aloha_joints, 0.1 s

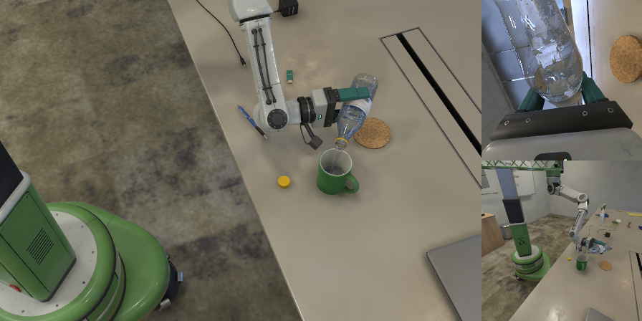R joints 56 81 131 79 6 -85 138, 511 -664 140, 57 -82 0, 0 0 -100, 65. Torso joints 441. Camera -385 -777 1233, 48 24 -84, 43 -90 -1
[0.982, 1.416, 2.287, 1.373, 0.100, -1.488, 2.408, 0.69, 0.441]

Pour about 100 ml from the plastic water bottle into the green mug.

[0.981, 1.417, 2.287, 1.375, 0.100, -1.488, 2.408, 0.59, 0.441]
